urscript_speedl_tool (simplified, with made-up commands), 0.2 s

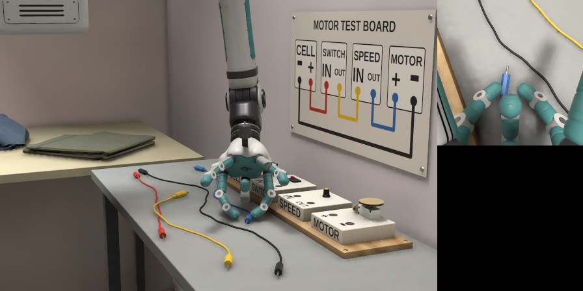R 47 363 1189, -3 75 -66, -55 53 64, 90, tips 0 -119 127, 111 -36 129, 11 15 147, 13 -17 93, -17 -7 146. Base. Camera 383, 0 20 98, 100 1 0

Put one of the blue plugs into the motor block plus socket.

speedl(in_tool([0.035, 0.045, -0.012, 0.05, 0.50, 0.40]), a=5)
rq_move(111)
set_thumb([0.000, 0.000, 0.000])
set_index([0.000, 0.000, 0.000])
set_middle([0.000, 0.000, 0.000])
set_ring([0.000, 0.000, 0.000])
set_little([0.000, 0.015, 0.002])
set_base([0.000, 0.000, 0.00])
